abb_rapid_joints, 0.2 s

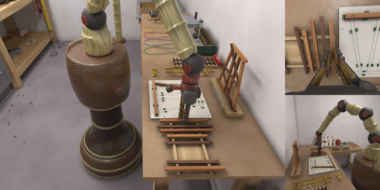R joints -4 29 31 81 0 38 -45, 652 42 40, 1 0 -100, -75 66 0, 12. Torso joints 259. Camera 1008 -526 690, -58 52 -63, 67 74 -1
MoveAbsJ [-3.7,29.4,31.2,80.8,0.3,37.9,-45.1], vmax, fine, tool0;
g_MoveTo 12.0;
Set_torso [258.8];

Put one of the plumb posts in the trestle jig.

MoveAbsJ [-3.8,28.1,30.8,81.3,0.3,39.1,-45.0], vmax, fine, tool0;
g_MoveTo 0.2;
